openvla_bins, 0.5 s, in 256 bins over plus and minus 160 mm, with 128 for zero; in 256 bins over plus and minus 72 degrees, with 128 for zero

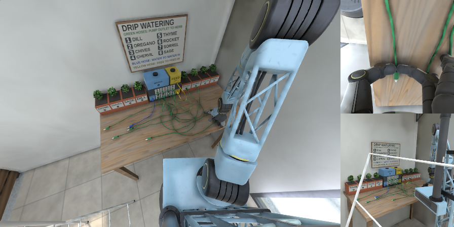R 381 64 944, 13 45 88, -45 -76 46, 0, tips 0 -15 157, 30 112 167, 0 9 159, -30 106 171. Base. Head -2 54. Camera 1605, 0 -59 -81

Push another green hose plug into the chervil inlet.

151 53 117 125 110 103 0 128 126 129 128 130 127 128 131 130 128 129 126 128 128 128 128 128
